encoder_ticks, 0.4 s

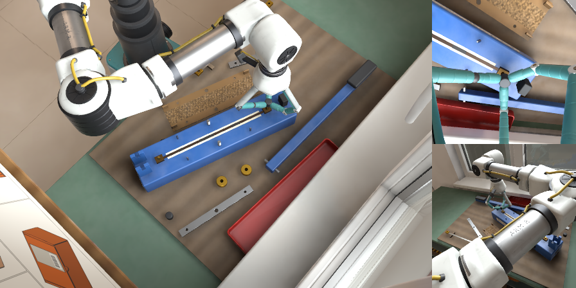R joints 106 41 -92 110 96 -91 9, 596 -137 79, 0 0 -100, 50 87 0, 12, tips 0 -12 166, 12 7 167, -10 6 166. Torso joints 239. Base. Camera 818 -594 1136, -24 27 -93, 82 57 -5
3249,2515,1003,3302,3138,1014,2149,12,0,-12,166,12,7,167,-10,6,166,239,0,0,2048

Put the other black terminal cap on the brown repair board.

3268,2412,993,3268,3158,1027,2448,0,0,-1,161,-2,-1,158,4,-2,157,239,0,0,2048
